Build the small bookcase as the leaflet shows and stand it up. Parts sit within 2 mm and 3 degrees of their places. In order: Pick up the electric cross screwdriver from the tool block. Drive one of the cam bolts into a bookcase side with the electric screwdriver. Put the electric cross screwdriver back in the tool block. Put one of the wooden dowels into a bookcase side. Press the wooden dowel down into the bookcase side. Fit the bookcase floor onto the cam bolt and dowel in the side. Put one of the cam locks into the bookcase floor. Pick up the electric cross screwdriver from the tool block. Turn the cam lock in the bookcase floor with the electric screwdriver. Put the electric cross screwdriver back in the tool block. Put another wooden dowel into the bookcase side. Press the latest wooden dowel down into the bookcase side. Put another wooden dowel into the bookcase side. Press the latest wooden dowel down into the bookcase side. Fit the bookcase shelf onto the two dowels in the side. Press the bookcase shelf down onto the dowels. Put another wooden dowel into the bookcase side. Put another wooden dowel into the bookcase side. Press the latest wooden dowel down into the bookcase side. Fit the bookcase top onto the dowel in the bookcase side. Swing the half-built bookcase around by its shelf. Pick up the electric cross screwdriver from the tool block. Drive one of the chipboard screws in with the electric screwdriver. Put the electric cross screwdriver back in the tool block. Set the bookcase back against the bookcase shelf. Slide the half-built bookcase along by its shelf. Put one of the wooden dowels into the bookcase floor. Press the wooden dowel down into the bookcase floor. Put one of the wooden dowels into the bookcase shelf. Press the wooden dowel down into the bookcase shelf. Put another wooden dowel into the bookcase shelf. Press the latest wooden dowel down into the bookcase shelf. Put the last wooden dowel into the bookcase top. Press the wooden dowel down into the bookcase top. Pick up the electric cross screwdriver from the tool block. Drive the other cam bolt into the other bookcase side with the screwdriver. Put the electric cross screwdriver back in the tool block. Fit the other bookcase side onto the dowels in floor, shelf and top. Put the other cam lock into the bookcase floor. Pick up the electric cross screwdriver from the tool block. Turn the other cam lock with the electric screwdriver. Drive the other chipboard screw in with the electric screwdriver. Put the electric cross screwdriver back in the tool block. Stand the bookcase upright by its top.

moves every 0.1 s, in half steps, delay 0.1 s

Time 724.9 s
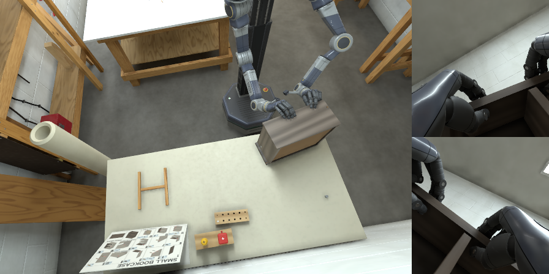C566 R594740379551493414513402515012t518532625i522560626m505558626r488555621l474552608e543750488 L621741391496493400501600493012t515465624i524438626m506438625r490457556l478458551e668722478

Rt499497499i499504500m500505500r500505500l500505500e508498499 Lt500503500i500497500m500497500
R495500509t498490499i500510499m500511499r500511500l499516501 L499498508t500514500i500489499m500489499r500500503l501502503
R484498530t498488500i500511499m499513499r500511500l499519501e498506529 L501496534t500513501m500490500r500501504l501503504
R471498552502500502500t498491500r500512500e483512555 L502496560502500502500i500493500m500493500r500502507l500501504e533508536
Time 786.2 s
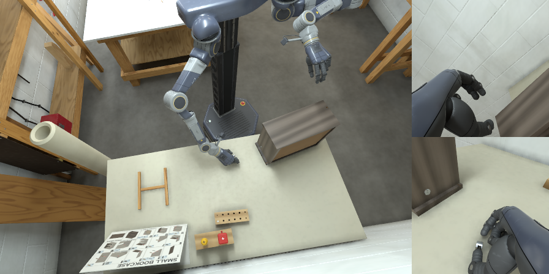C566 R523806351542585533562500422015t518526607i518567608m507544574r490540566l478539560e452702386 L610694402525586455485549586044t515483624i524424625m507423625r490460566l478461560e658667493

R500472502e488484502
R500484502e494492501
hold
hold
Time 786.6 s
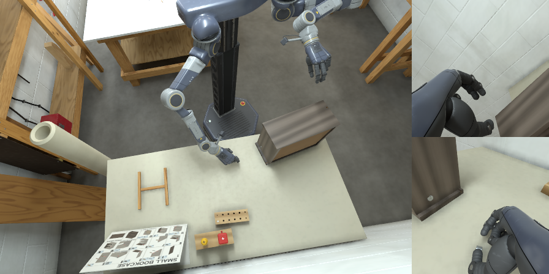C566 R523802351541585533562500422015t518526607i518567608m507544574r490540566l479539560e450700387 L610694402525586455485549586044t515483624i524424625m507423625r490460566l478461560e658667493

hold
R500498502493500509500
R500496502486500518500
R501496504481500523500
R503496504477500527500
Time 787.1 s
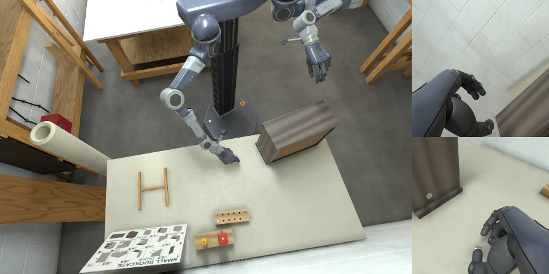C566 R522802351534590527563500422015t518526607i518567608m507544574r490540566l479539560e449697387 L610694402525586455485549586044t515483624i524424625m507423625r490460566l478461560e658667493

R503496504476500529500
R503496504476500529500
R503496504476500529500
R503496504476500529500
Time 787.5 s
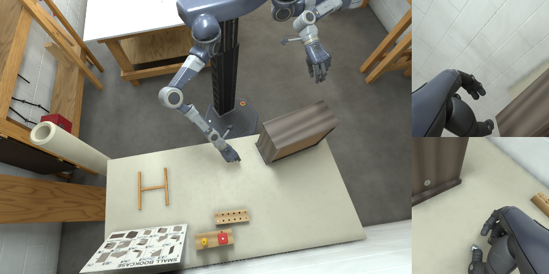C566 R522802351513599510562500422015t518526607i518567608m507544574r490540566l479539560e450695386 L610694402525586455485549586044t515483624i524424625m507423625r490460566l478461560e658667493

R503498504476500529500
R503500504476500529500
R500500502476500529500e518528498
R500498502476502529500e510546511
